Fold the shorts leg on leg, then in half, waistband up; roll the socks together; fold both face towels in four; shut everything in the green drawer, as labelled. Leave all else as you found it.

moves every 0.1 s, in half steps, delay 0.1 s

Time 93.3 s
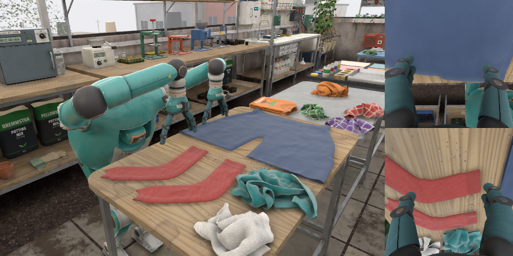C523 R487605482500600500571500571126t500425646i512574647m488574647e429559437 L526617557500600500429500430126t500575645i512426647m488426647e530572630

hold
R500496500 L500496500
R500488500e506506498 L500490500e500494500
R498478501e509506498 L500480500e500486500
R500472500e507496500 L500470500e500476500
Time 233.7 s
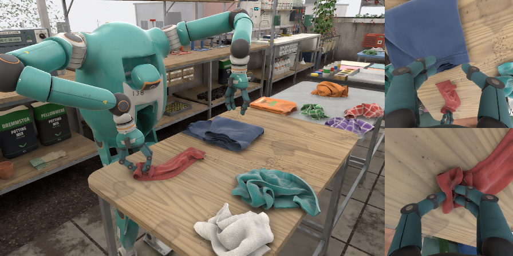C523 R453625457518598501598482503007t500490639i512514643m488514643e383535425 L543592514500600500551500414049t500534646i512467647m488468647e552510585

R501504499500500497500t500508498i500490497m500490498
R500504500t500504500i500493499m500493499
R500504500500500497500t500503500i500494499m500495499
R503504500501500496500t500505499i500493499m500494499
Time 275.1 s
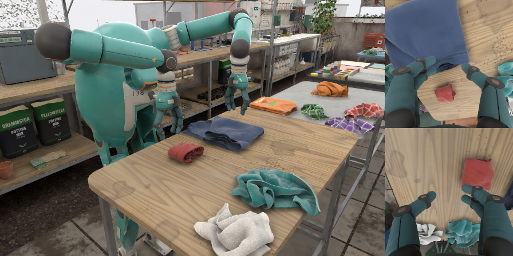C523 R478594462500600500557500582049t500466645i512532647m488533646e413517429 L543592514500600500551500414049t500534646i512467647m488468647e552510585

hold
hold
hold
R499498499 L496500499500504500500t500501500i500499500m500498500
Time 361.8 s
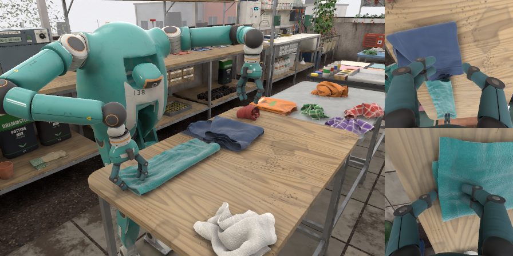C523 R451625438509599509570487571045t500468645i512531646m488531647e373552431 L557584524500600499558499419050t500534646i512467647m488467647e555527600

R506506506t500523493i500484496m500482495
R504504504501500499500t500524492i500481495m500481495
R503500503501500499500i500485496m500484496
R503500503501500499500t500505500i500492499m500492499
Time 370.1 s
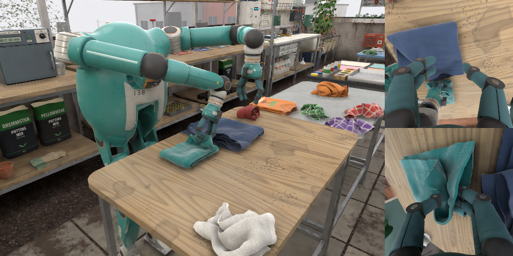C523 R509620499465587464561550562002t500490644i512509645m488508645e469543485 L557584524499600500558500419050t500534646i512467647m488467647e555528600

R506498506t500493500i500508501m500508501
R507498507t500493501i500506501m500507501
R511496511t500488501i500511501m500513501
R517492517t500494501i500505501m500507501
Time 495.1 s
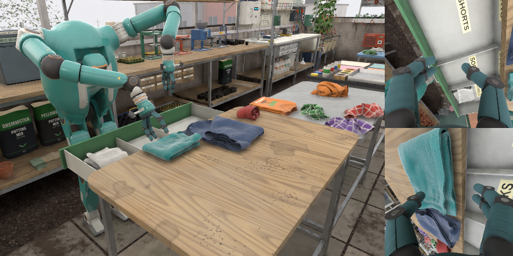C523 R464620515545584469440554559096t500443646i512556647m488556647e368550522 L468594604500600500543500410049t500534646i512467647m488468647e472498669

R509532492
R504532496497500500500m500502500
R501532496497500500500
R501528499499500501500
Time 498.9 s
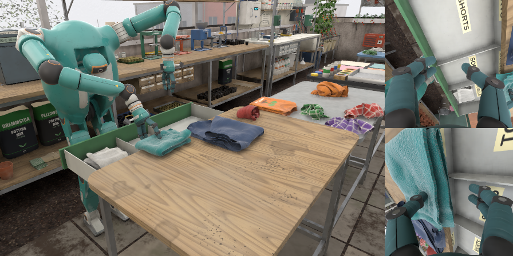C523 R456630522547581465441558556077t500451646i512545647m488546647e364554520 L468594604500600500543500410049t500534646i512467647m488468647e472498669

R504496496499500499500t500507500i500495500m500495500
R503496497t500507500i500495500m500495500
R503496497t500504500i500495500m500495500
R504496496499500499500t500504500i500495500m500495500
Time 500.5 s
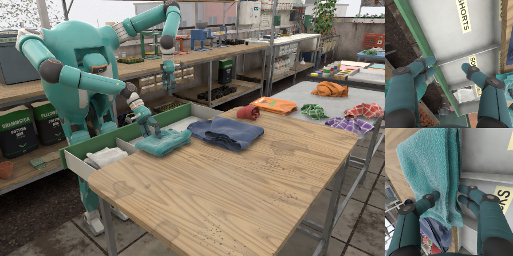C523 R459626519549578462443562554030t500476646i512522647m488524647e365553520 L468594604500600500543500410049t500534646i512467647m488468647e472498669

R504496496499500499500t500506500i500494500m500494500
R503496497t500506500i500495500m500494500
R503496497t500502499i500499499m500497499
Rt500512496i500491497m500492497
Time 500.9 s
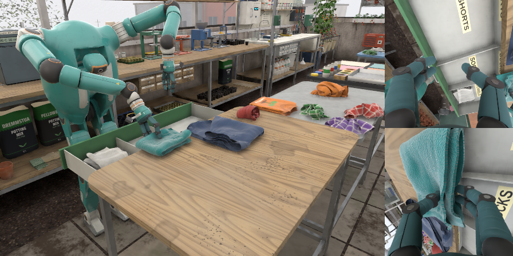C523 R460625519550578462444563554020t500481646i512517647m488518647e365553520 L468594604500600500543500410049t500534646i512467647m488468647e472498669

Rt500521491i500484494m500485494
Rt500526487i500480492m500481492
hold
Rt500521489i500483493m500484494
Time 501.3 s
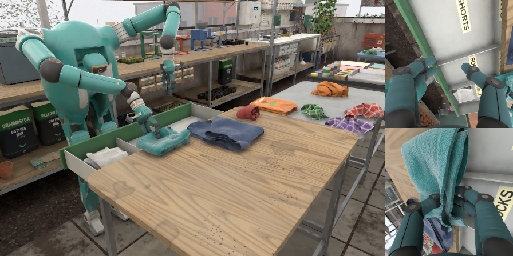C523 R460625519550578462444563554008t500488644i512512645m488513645e365553521 L468594604500600500543500410049t500534646i512467647m488468647e472498669

hold
Rm500485494
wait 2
R494494503499500499500
R491490506497502497500
R489486505497502497500
R487486507497500497500
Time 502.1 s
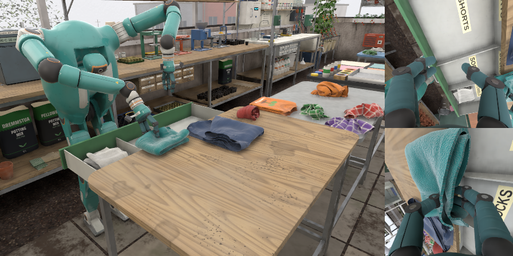C523 R458623520551577461445564553008t500488644i512512645m488513645e364552519 L468594604500600500543500410049t500534646i512467647m488468647e472498669

R484482504494500497500
R480482505493500496500
R479482507494500494500
R476482504494500494500
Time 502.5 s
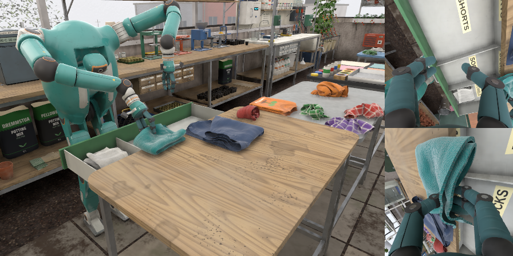C523 R454619521553573457447568551008t500488644i512512645m488512644e360551516 L468594604500600500543500410049t500534646i512467647m488468647e472498669

R472484502493500496500
R468488498494500497500
R461490494496500499500
R452490488496500499500
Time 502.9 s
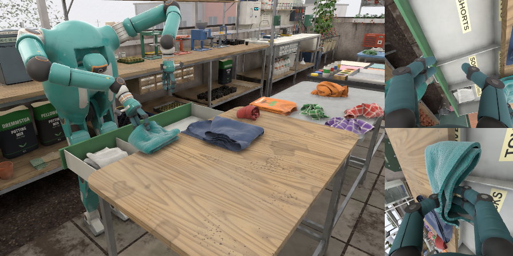C523 R447616520555570455449571548008t500487644i512512645m488512644e355549512 L468594604500600500543500410049t500534646i512467647m488468647e472498669

R448490481493500498500
R448492475
R451496472496502499500
R458500468
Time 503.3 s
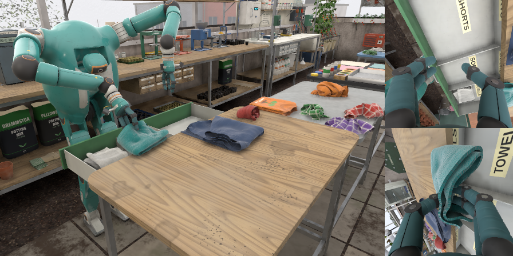C523 R436614515556568452450574545007t500487644i512512645m488512644e345548507 L468594604500600500543500410049t500534646i512467647m488468647e472498669

R463506461499500501500
R467510457
R471516458
R479520464501500501500
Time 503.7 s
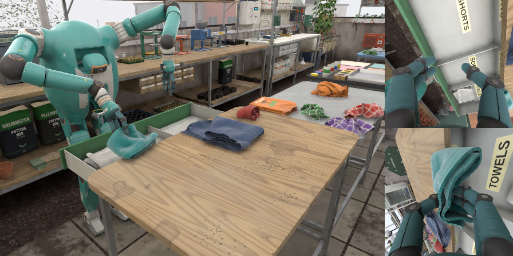C523 R428617507555568451449574545007t500487644i512512645m488512644e336547504 L468594604500600500543500410049t500534646i512467647m488468647e472498669

R489520474
R497520483501500501500
R500522489
R503522492501500501500
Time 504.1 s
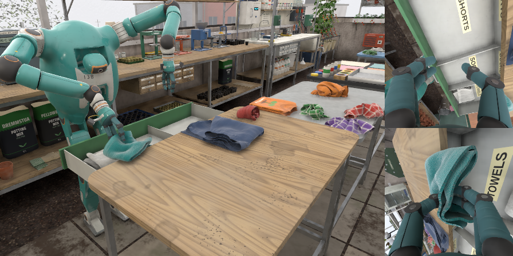C523 R427621502555569452449573546007t500487644i512512645m488512644e334548504 L468594604500600500543500410049t500534646i512467647m488468647e472498669

R503522494503500503500
R506518494
R504518496
R504516496500500503500
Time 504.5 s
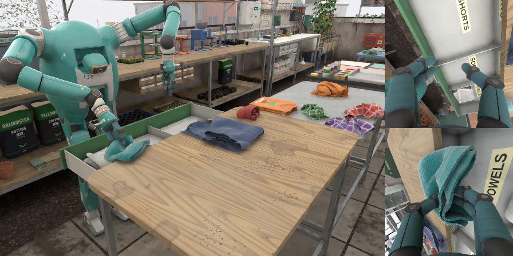C523 R428626501554570453448571547007t500487644i512512645m488512644e335550505 L468594604500600500543500410049t500534646i512467647m488468647e472498669

hold
R501502499500500500500
hold
hold
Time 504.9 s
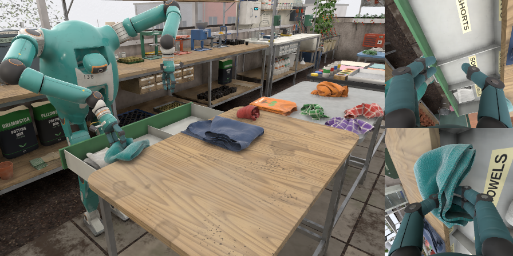C523 R428627501553571453447571547007t500487644i512512645m488512644e336551505 L468594604500600500543500410049t500534646i512467647m488468647e472498669

R496500507
R494500514
R493502521
R491504525
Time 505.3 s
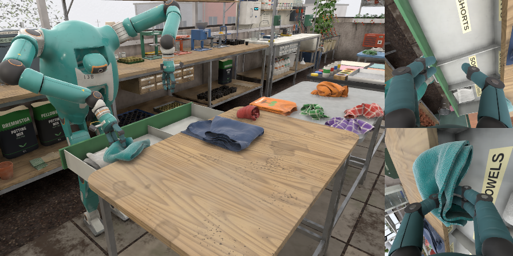C523 R427627503553571453447571547007t500487644i512512645m488512644e336551505 L468594604500600500543500410049t500534646i512467647m488468647e472498669

R490506530
R494508531
R499510528503500497500
R504514521506500494500
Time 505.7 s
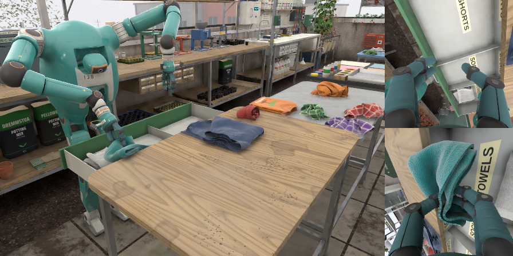C523 R426629510554571454448571548007t500487644i512512645m488512644e336554506 L468594604500600500543500410049t500534646i512467647m488468647e472498669

R504516516507500493500
R505514511507500493500
R506512509
R504510507503498497500
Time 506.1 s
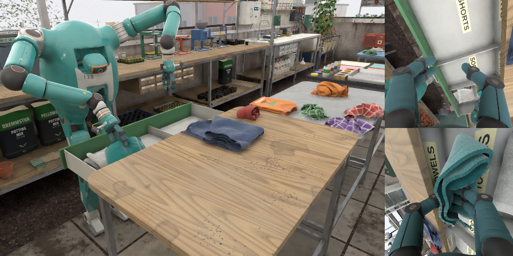C523 R427632513556570457451571551007t500487644i512512645m488512644e336557507 L468594604500600500543500410049t500534646i512467647m488468647e472498669

hold
R500502500501500499500
hold
R500500500
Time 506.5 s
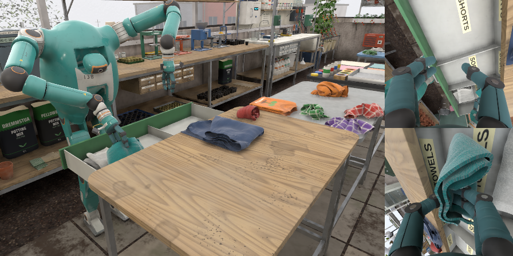C523 R427633513557570458451570551007t500488644i512512645m488512644e335558507 L468594604500600500543500410049t500534646i512467647m488468647e472498669

hold
hold
hold
hold
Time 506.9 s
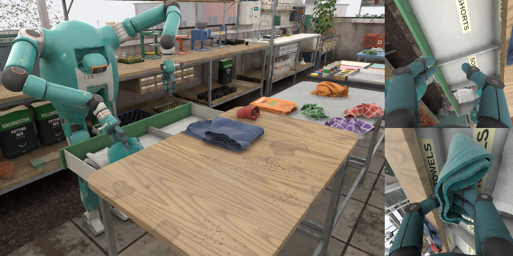C523 R427633513557570458451570551007t500488644i512512645m488512644e335558507 L468594604500600500543500410049t500534646i512467647m488468647e472498669

R501496499
R501492496497500500500
R503492494
R503492494496500499500e506490497
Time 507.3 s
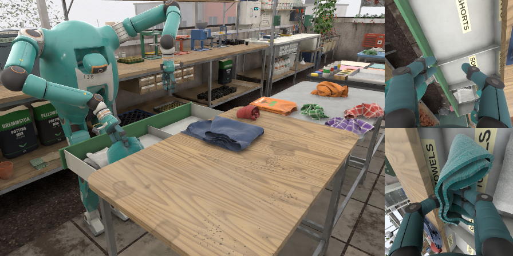C523 R427631513557570457451571551007t500488644i512512645m488512644e335557507 L468594604500600500543500410049t500534646i512467647m488468647e472498669

R504490493e506490497
R506490492496502499500
R506490489496502499500
R507492487496500499500
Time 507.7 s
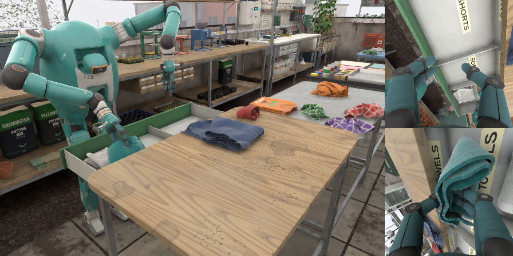C523 R429629511558568455452573549007t500488644i512512645m488512644e337556506 L468594604500600500543500410049t500534646i512467647m488468647e472498669

R513496482493500498500
R519498476493500498500
R525500471494500500500
R526500469493500501500
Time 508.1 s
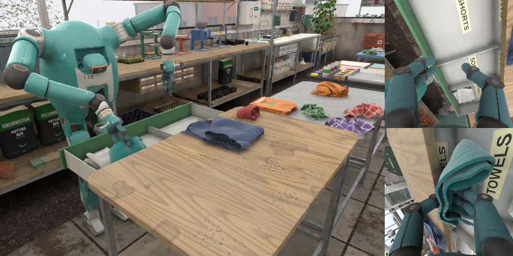C523 R433629505558566452453575546007t500488644i512512645m488511644e339555507 L468594604500600500543500410049t500534646i512467647m488468647e472498669

R522502476493500501500
R513504485
R503514492497500500500
R496526496
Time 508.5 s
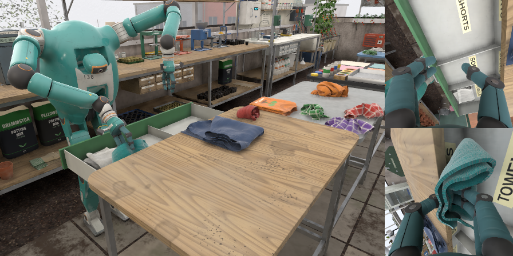C523 R436630501557564450452576543007t500488644i512512645m488511644e341556508 L468594604500600500543500410049t500534646i512467647m488468647e472498669

R489530503500500500500
R481528507501500501500
R476524512503500503500
R470522515503500503500
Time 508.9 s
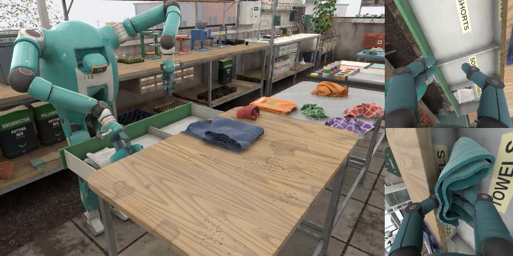C523 R432636503557566450451575544007t500488644i512512645m488511644e340560509 L468594604500600500543500410049t500534646i512467647m488468647e472498669

R467522515503500503500
R471518514501500504500i500484493
R477516511501500504500
R481514510503500503500
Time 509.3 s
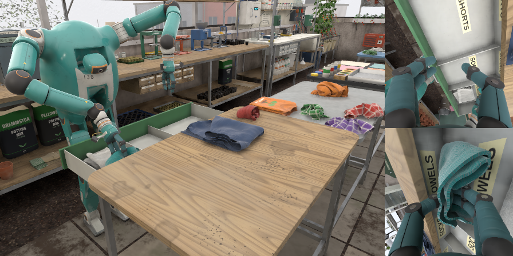C523 R426641506555568451449573545007t500488644i512512645m488511644e336561508 L468594604500600500543500410049t500534646i512467647m488468647e472498669

R483512508503500503500
R484510507
R487510507501500501500
R489508505503500503500
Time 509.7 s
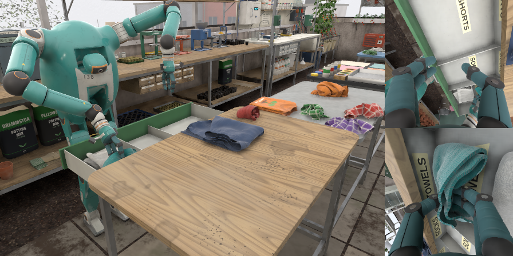C523 R422643507554570452448572546007t500488644i512512645m488511644e335562508 L468594604500600500543500410049t500534646i512467647m488468647e472498669

R490508504
R491506503t500521489
hold
Rm500486494
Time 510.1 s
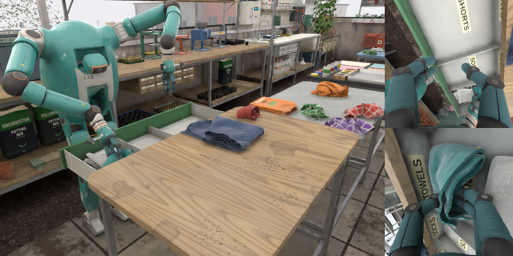C523 R420644508553571453447571547007t500488644i512512645m488511644e334563508 L468594604500600500543500410049t500534646i512467647m488468647e472498669

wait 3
R500500500
R497502497501500501500
R496504493503500503500
R493506487504500504500
R490508484507500507500
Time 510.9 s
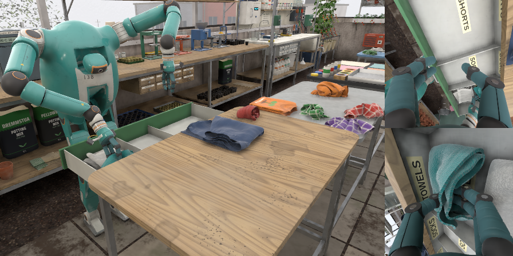C523 R420645507552573455446569548007t500488644i512512645m488512644e333562507 L468594604500600500543500410049t500534646i512467647m488468647e472498669

R492510483507500510500
R496512487507498510500t500521489
R500514492508498509500i500483493
R502512493507500507500m500485494
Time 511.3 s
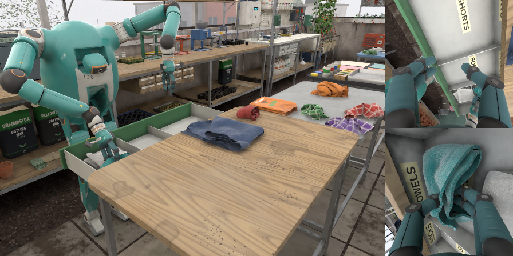C523 R418648504547578459441562552007t500488644i512512645m488512645e334559507 L468594604500600500543500410049t500534646i512467647m488468647e472498669

R503510494506500506500
R503506497504500504500
Rt500521489
hold
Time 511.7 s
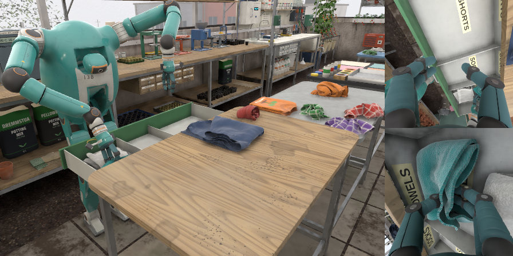C523 R419649503544581462439559554007t500489644i512512646m488512645e336558507 L468594604500600500543500410049t500534646i512467647m488468647e472498669

R499502499
hold
R500500500
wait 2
R500500500501500501500
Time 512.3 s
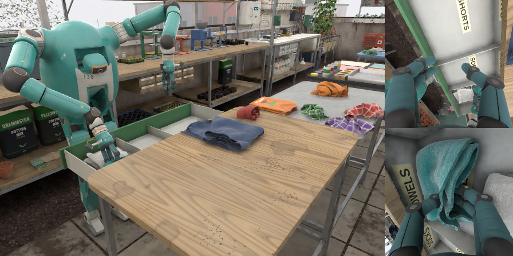C523 R419649503544581461439559554007t500489644i512512646m488512645e336558507 L468594604500600500543500410049t500534646i512467647m488468647e472498669

Rt500520490i500483493m500485494
Rt500518491i500485494m500487495
Rt500517492i500486494m500488495
R499498501500500503500t500512495i500489496m500491497
R499496501t500502499i500498499m500499500
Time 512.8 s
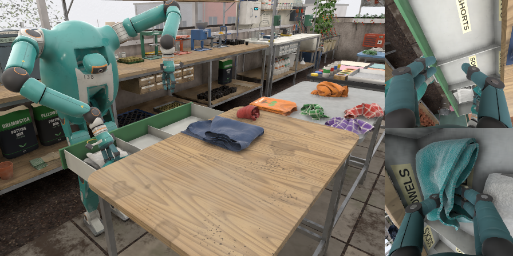C523 R419649503543582462439557554007t500488644i512513646m488512645e336558507 L468594604500600500543500410049t500534646i512467647m488468647e472498669

R499496501501500501500t500495501i500504500m500504501
R496498501t500492501i500506500m500506501
R497496503503500503500t500491501i500507500m500508501
R497494503t500492501i500506501
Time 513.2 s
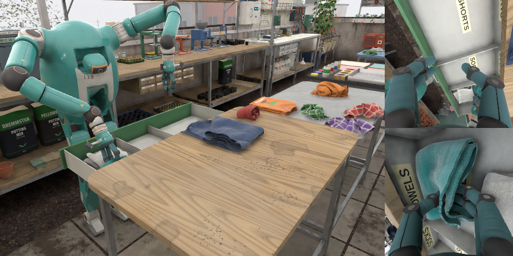C523 R418649504542583463438556555021t500481645i512518646m488518646e336557506 L468594604500600500543500410049t500534646i512467647m488468647e472498669

R497492503503500503500t500494500i500505500m500505500
R494494506503500503500m500503500
R491490508503500503500t500499500i500502500
R487488512504500504500t500499500m500502500
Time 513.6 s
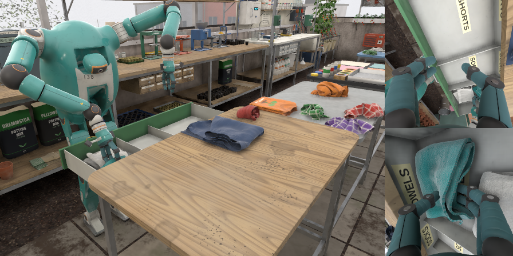C523 R417647505540585465437553556031t500475646i512523646m488523647e336555506 L468594604500600500543500410049t500534646i512467647m488468647e472498669

R484482515506500506500i500501500m500501500
R481480518506500506500i500501500m500501500
R484476518506502506500
R486474517507504507500t500499500i500502500m500502500
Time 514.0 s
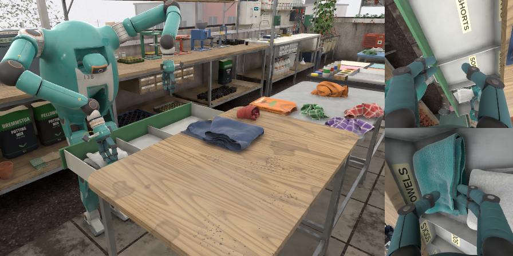C523 R413642509537587468435549558033t500474646i512524647m488524647e334550504 L468594604500600500543500410049t500534646i512467647m488468647e472498669

R487466515510510510500
R490460515511518512500t500498500i500502500m500502500
R493458515511522512500
R495456515513522510500t500498500i500502500m500502500e517464500
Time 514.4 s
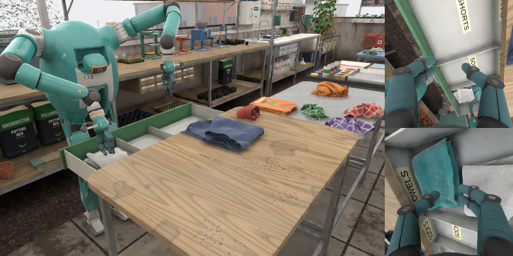C523 R410634512526592471439539569036t500473646i512526647m488526647e335544503 L468594604500600500543500410049t500534646i512467647m488468647e472498669

R501456513513522510500t500498500
R503458509513526510500t500497500i500504500m500503500
R504464507513530507500t500497500i500503500m500503500
R507466504511532503500t500497500i500503500m500503500
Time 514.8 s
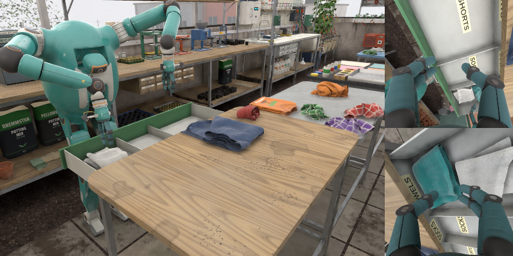C523 R410625515515596476452528583042t500470646i512529647m488529647e339538504 L468594604500600500543500410049t500534646i512467647m488468647e472498669

R507468504511532503500t500497500i500503500m500503500
R507468504511532503500t500497500i500503500m500504500
R507472504508530503500t500497500i500503500
R507476504508526503500t500497500i500503500m500503500
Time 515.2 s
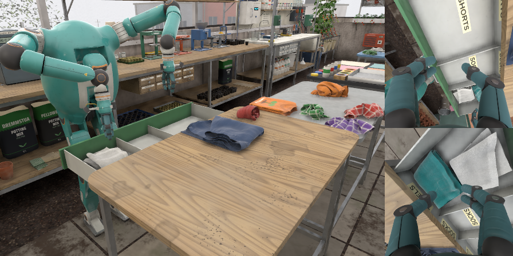C523 R412618516508598481473520594049t500467646i512532647m488532647e341536504 L468594604500600500543500410049t500534646i512467647m488468647e472498669

R506478503508524503500
R506478503507524502500t500497500i500503500m500503500
R506482503507520502500
R504484501507518502500t500498500i500503500
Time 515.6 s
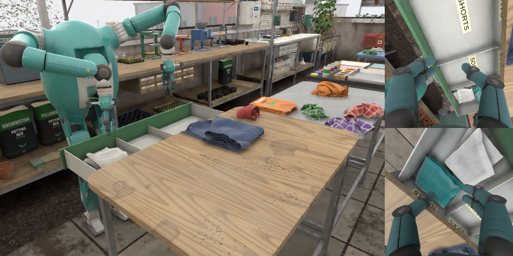C523 R413614516503599486490514598054t500464646i512535647m488535647e343535505 L468594604500600500543500410049t500534646i512467647m488468647e472498669

R506486500504516501500i500502500m500502500
R504486501504514501500t500498500i500502500
R504488501504512501500
R504490501504512501500t500498500m500502500
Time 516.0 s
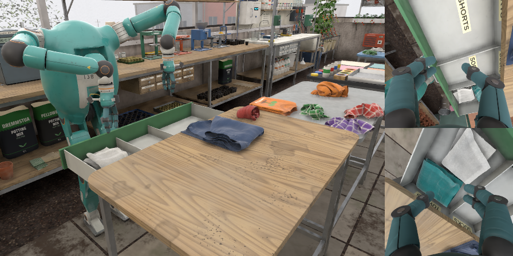C523 R414611517501599489501511599058t500462646i512537647m488537647e344534505 L468594604500600500543500410049t500534646i512467647m488468647e472498669

R506490500504512501500i500501500
R503490500503510500500
hold
R500498500500502500500
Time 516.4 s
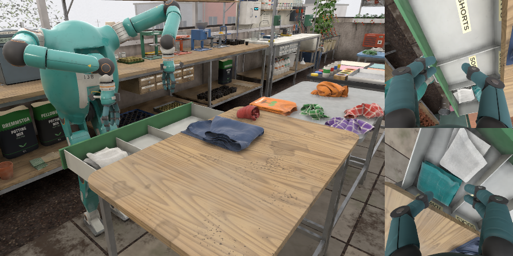C523 R414609517500600491507509599060t500461646i512537647m488538647e345533505 L468594604500600500543500410049t500534646i512467647m488468647e472498669

hold
hold
R500506503500502500500t500501500i500499500m500499500
R499512504501506499500
R498516507503508500500t500505499i500496499m500496499
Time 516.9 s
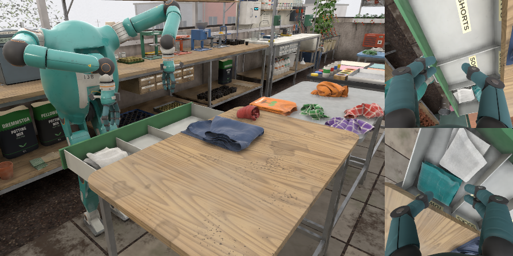C523 R415610517499600492509508599059t500461646i512537647m488538647e345534506 L468594604500600500543500410049t500534646i512467647m488468647e472498669

R497516508503510500500t500503500i500497500m500497500
R496522513501514499500t500505500i500496500m500496500
R495528515501516499500t500512498i500491499m500490499
R495532518503518500500t500505500i500495500m500495500
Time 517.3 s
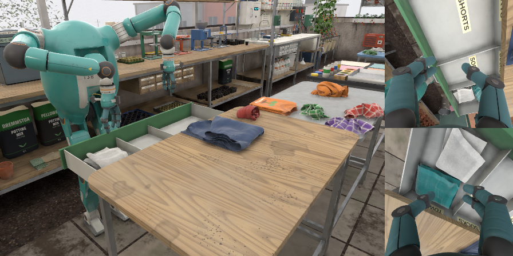C523 R414614520499600493518507598051t500466645i512534646m488534647e345537506 L468594604500600500543500410049t500534646i512467647m488468647e472498669

R497534520504520499500t500504500i500496500m500495500e506514503
R495538521504524499500t500502501i500496501m500496501
R495538521504524499500t500504500i500497500m500497500
R493538521504522499500t500512497i500491498m500491498
